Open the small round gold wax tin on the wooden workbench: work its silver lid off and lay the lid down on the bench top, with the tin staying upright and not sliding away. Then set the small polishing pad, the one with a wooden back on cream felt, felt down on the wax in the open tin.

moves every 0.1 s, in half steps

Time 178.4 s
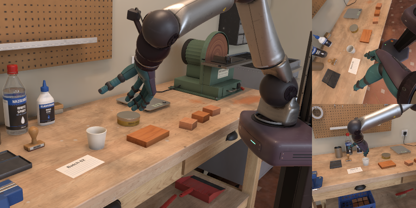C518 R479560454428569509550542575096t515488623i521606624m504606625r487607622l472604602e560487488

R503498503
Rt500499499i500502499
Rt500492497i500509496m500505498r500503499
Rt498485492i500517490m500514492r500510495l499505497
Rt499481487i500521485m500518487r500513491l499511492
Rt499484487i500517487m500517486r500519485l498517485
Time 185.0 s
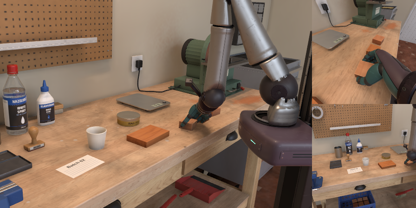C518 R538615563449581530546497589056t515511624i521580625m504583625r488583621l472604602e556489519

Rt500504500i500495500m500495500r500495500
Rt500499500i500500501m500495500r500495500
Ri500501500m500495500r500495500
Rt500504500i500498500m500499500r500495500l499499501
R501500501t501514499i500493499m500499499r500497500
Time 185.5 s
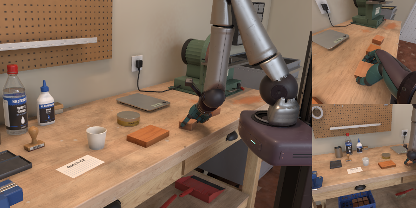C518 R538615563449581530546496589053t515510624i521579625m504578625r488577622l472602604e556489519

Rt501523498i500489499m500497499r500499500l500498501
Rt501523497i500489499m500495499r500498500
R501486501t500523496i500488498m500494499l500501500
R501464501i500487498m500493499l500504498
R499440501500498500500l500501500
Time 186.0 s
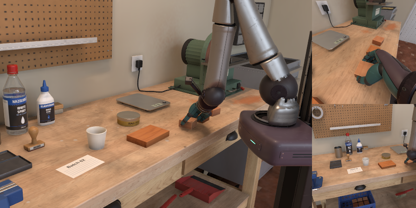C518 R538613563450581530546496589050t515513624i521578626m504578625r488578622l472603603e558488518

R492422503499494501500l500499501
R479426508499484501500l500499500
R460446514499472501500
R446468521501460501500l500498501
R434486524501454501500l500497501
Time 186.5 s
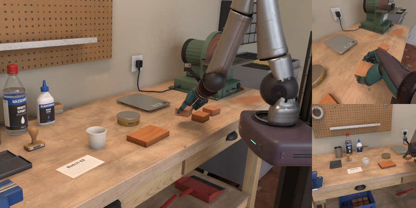C518 R531602565445581521532497595050t515513624i521578626m504578625r488578622l473598606e575480513

R430494526501452501500
R427498526500450500500l500498501
R427498526500450500500l499497501
R427498526500450500500
R429498527500450500500l499500500
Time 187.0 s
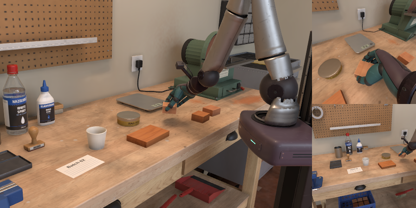C518 R517602569441581503500497600050t515513624i521578626m504578625r488578622l472591608e574481519

R429500524500450500500i499487498l500496501
R427500526500450500500
R427500526500450500500
R429498524500452500500
R432498524500454500500
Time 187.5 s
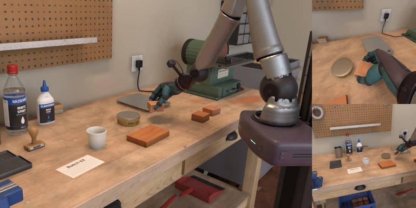C518 R504602572443581485471497596050t515513624i521578626m504578625r488578622l472587609e574484531

R443504521501462501500
R458516516501472501500
R478522509500482500500
R489516503
hold
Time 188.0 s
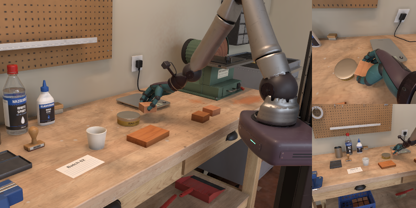C518 R496605575447581475453497588050t515513624i521578626m504578625r488578622l472587609e575489543

hold
R501500499t499522497l500499500
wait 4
R503498497
hold
hold
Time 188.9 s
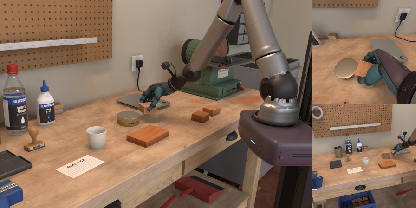C518 R496605575447581475453497588051t514512624i521578625m504578625r488578622l472586609e574489543

R501498499
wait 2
R500514500
R500528500
R500544503
R500548503
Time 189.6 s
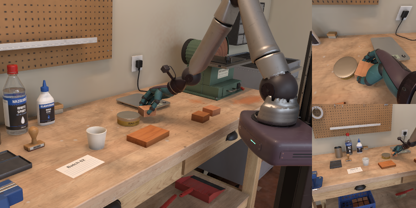C518 R495609575447581475453497588051t514512624i521578625m504578625r488578622l472586609e572491545

R500546503
R500538500
R501526499
hold
Rt501522496i500488498l500499500
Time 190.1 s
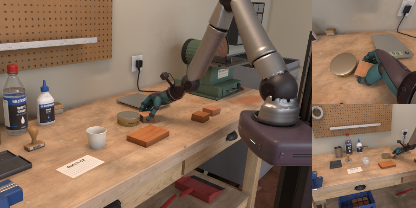C518 R495615575447581475453497588051t514512624i521578625m504578625r488578622l472586609e567495549

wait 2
Rt500512499i500494499m500497499r500498500
Rt499500500i499500500m500499500r499500500l500501500
Rt500498500i500502500m500502500r500502500
Rt500496500i500504500m500504500r500505500l500505500
Rt500491500i500511500m500512500r500511500l500509497
Rt500485500i500517500m500517500r500514500l500512496
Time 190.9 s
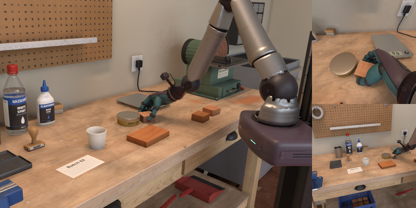C518 R495616575447581475453497588068t514504625i521587626m504587626r488585622l472593608e567495549

Rt500490500i500513500m500513500r499517499l500507497
Rr499517498l500502499
Ri500501500r499514498
Rr500504500l500498501
Rt501501500r500495501
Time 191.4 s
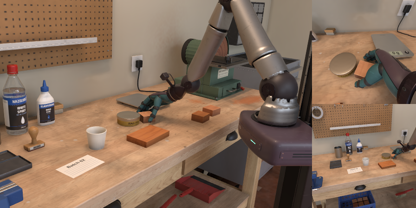C518 R495616575447581475453497588085t514496624i521597626m504597626r487604620l472596606e567495549

Rr500493502
Rr500495501l500501500
Rl500501500
Rr500497500l500501500
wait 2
R501476499t500489498i500511498m500512499r500512499l500510494
R498454496t500482494i500517494m500518495r500521495l500515491
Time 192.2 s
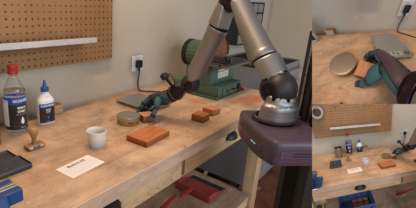C518 R495615575447581475453497588090t515495624i521600625m504600626r488600621l473598606e567495549

R484440488502500504500i500513494r500517495
R471444476503500508500i500507496r500506497
R450456462505500513500i500504497l499503498
R439468454506500514500i501504497
R437478453506500514500i501503497
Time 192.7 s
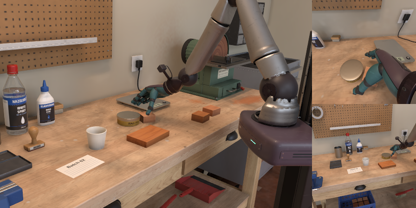C518 R489606571443579476453493588096t515480619i521610622m504615621r488615617l472612597e568491542

R443484458508500512500
R462490470i500502498
hold
hold
hold
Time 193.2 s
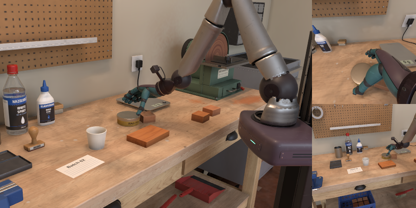C518 R481604566439576479454488588096t515480618i521614620m504615621r488615617l472612597e563491538

hold
R501520499
R501542499
R500562500
R500568500
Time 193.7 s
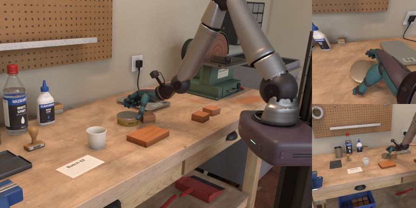C518 R481610565439576479454488588096t515480618i521614620m504615621r488615617l472612597e560494540

R501562499
R501552499
R503532500
hold
R503506500l500501499
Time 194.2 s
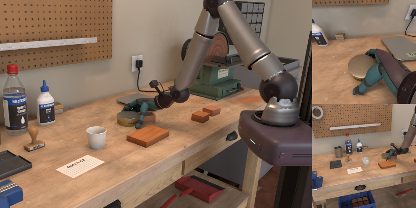C518 R481618566439576479454487588096t516479618i521614620m504615621r488615617l472612597e554501544

hold
R503504497499500501500l499501499
Rt499501500
hold
Rt498501500l498501499
R503502497
R503496497
R503488497l497501499
R503488497
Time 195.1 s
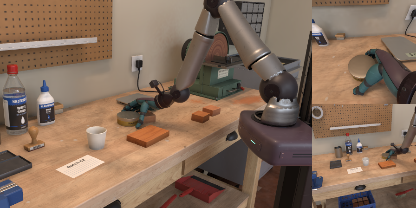C518 R481617565439576479454487588096t514480618i521614620m504615621r488615617l471611598e554501544

Rl498503497
Rt501500500l500503498
hold
Rl501501499
hold
Rt499496500m500490505
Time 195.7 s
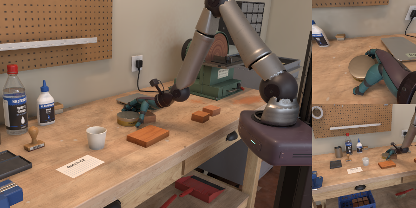C518 R481616565439576479454488588096t515480618i521614620m504614621r488615617l472612597e555500544

Rt500504503m500485504
Rt501513506m500485504
Rm500492501
Rm500493501
Rm501492500
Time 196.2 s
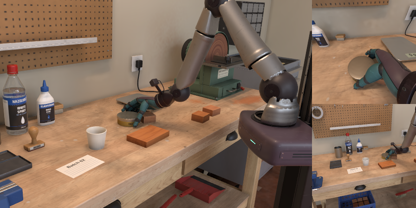C518 R481616565439576479454487588096t516491624i521614620m504598626r488615617l472612597e555500544

Rm501492500
Rt500503500
Rt500505500
Rm500497499
Rt501504500m499500499
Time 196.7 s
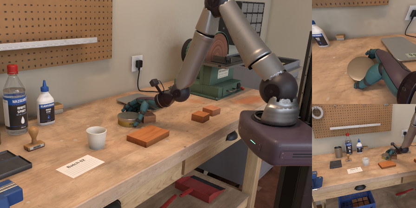C518 R481616565439576479454487588096t516493623i521614620m504594625r488615617l472612597e555500544

Rt501508502m499503500
Rt502511502m498505500
Rt502513503m499505501
Rm500502501
Rt502509500m501496501
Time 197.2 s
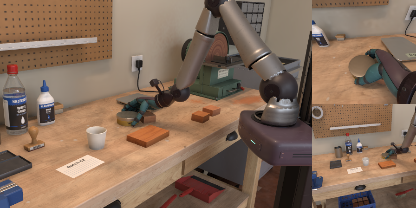C518 R481616565439576479454487588090t518503626i521614620m503604625r488615617l472612597e555500544

Rt502513499m502490501
Rm502488501
hold
Rt499510500
hold
Rt499511500
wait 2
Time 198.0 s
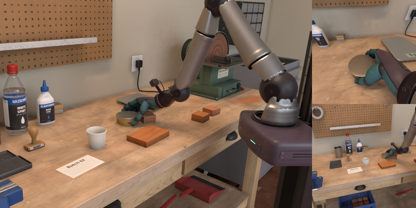C518 R481616565439576479454487588089t519505625i521614620m504603626r488615617l472612597e555500544

hold
Rm500485500
Rm500484500
hold
Rm501486500
Rt499513500
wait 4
Rt501522500
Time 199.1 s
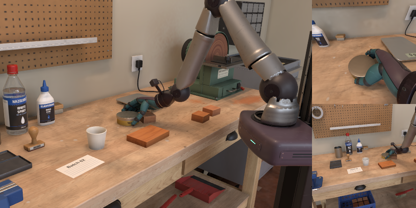C518 R481616565439576479454487588089t519503625i521614620m504602625r488615617l472612597e555500544

Rt501523500
hold
Rt499519499m501483500
Rt499518499
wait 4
R503490500
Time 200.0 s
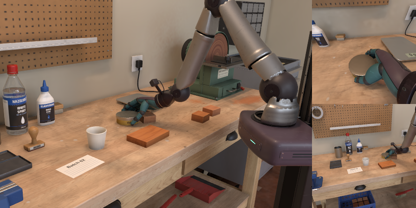C518 R481616565439576479454488588087t520507626i521614620m503604625r488615617l472612597e555500544

R506484500
R511482502
R519486503
R524492506
R526496505
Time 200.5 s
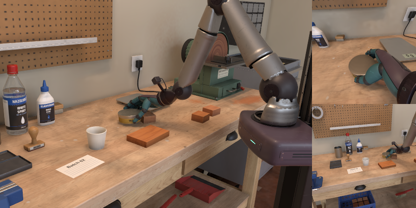C518 R483614566439576479454488588087t520507626i521614620m503604625r488615617l472612597e557498543

R521500503
R514502502
R509504502
R506506500
R503508500
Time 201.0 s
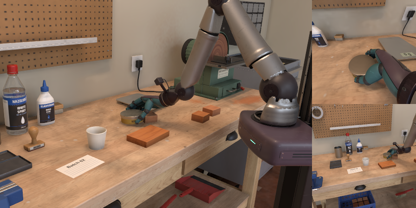C518 R485615567439576479454488588087t520507626i521614620m503604625r488615617l472612597e558498545

R503508500
R503506500
R503506500
R504508498
R503510500
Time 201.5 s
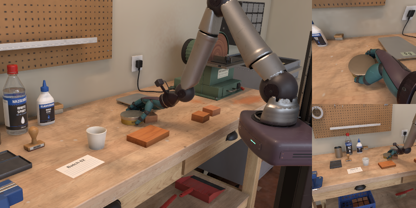C518 R485616567438576479454487588087t521507626i521614620m504604624r488615617l472612597e557499545

R503512500
R503514500
R503512500
R504512498
hold
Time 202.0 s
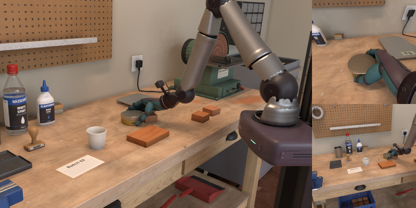C518 R485618567438576479454486588087t522507626i521614619m505604624r488615617l472612596e556500546

hold
hold
R501506499t498509500m500491501
R501502499t499500500m500500501
R501500499t500498499i500502498m500502500r500502498l500502498
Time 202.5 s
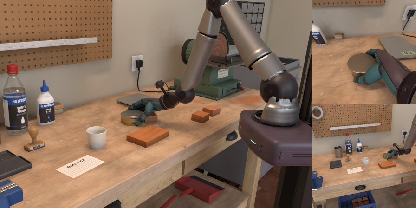C518 R486618567438576479454487588088t523506625i521615619m505605624r488615617l473613596e556501546

R501496499t500496499i500505497m500504500r500505497l500504497
Rt498488498i500510492m500509496r500509494l498509492
R501492499499500499500t496474495i500514489m499516490r500512490l497512487
R499490499504500490500t495476493i500510491m499512491r500510491
R493486499506502479500t495486494m499507495r500507494l499504495
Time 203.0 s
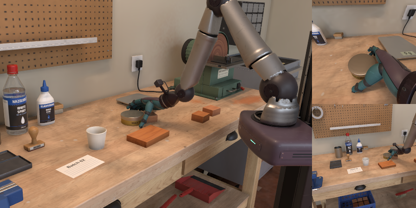C518 R485617567441578479453488588096t518480620i521629607m504621615r487629606l469626582e556499545

R487482499511502467500m500499501
R484478499514502461500t499500500i500498502m500495505r500499501l500499501
R484478499515502457500t500501501i500495505m500493506r500495504l501497504
R483476498515504454500t500502501i500492507r500493506l502495506
R483476495515504454500t499500500i500491507m500497501r500492507l502495506
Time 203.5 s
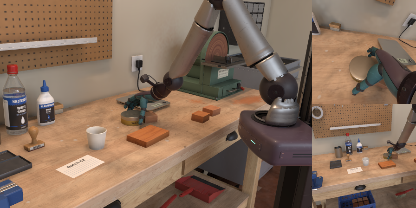C518 R483615568463592488453493588096t516479619i521623613m504615621r487625610l470622587e553494528

R481476494515504454500t500501500i500491507r500492506l501494507
R480474495515502457500i500492506r500491506l501493507
R479474497515502457500l501492507
R481482497513502466500
R487492496510502474500r500499501
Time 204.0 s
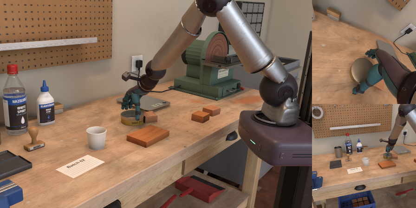C518 R481611567490599496453498588096t516480619i521614620m504614621r488615617l472612597e542498499

hold
hold
R500500503503500497500t499500500
hold
hold
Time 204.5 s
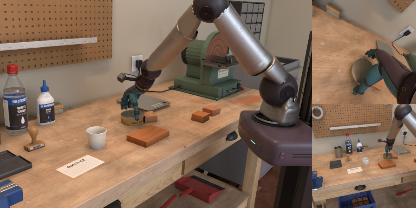C518 R480611567495600499453498588096t515480619i521614620m504614621r488615617l472611597e539502493

hold
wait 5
Rt500505503i500493504m500495503r500495503l500495504
hold
Rt500505503i500492504m500495503r500495503
Rt500505502i500493502m500495502r500495502l500494504
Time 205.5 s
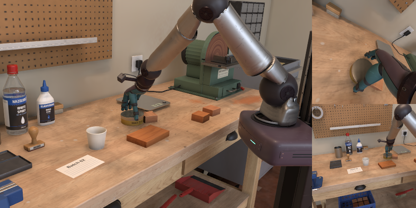C518 R480612567495600499453498588096t515485622i521607624m504609624r488610620l472607601e539502493

Rt500506502i500495502m500495502r500495502
Rt500505502m500496501r500495501
Ri500494500m500494500r500494500l500496502
Ri500495500m500495500
Rt500506500i500496499m500495500r500495500
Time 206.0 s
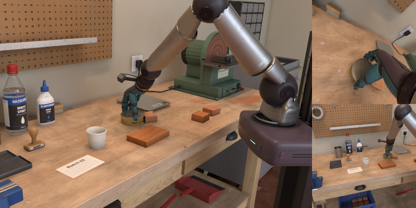C518 R480612567495600499453498588093t515491624i521597626m504601625r488601621l472599605e539502493

Ri500496500m500495500r500495500l500502499
Rt500501500i500497500m500495500r500495500l500503499
Rt500504502i500497501m500499501r500494500l500494503
Rt500510503i500496501m500499501
Rt500516503i500495501m500499500r500498500
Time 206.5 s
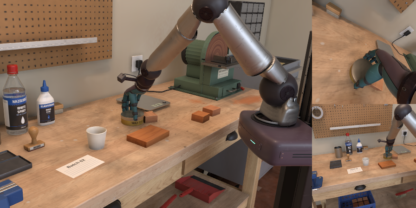C518 R480612567495600499453498588089t515492624i521595625m504599626r488595621l472595607e539502493

R501492501m500498500
R501482501t499513502i500494501m500497500
R501470501r500497501
R501460501i499493501
R503462500
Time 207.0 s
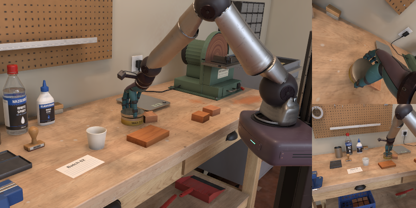C518 R480608567495600499453498588088t515494625i521596626m504599625r487596622l472594608e541500492

R503474500
hold
Rr501498500
hold
hold
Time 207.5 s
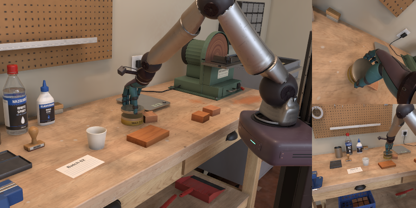C518 R480605567495600499453498588088t515494625i521596626m504599625r488596622l472594608e542499491

R494478497
R481460491499498501500
R449458475499494501500
R418470457499492501500
R393486445499490501500
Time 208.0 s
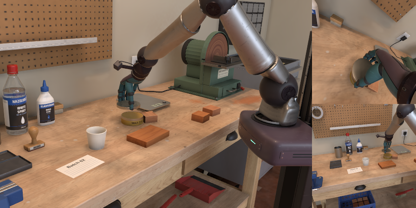C518 R474600564494600498451499587088t515494625i521596626m504599625r488596622l472594608e543499489

R379496437499488504500
R380506438499486504500
R390516442499486504500e455556483
R412540454
R436564466497494503500
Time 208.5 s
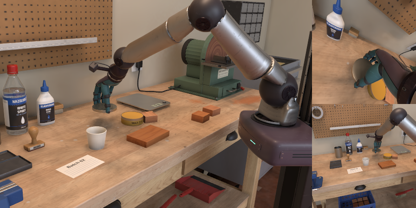C518 R452602553493600497445498583088t515494625i521596626m504599625r488596622l472594608e535509485

R464580480
R484584491
R496572499
R501556501t498511502
R501534501
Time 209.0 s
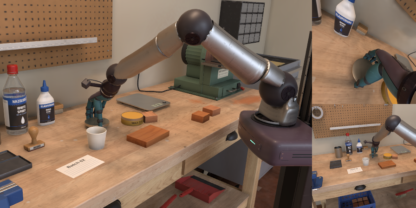C518 R447616550492600496444499583088t515494625i521596626m504599625r488596622l472594608e529518485

hold
hold
Rt501512502i500494501
hold
hold
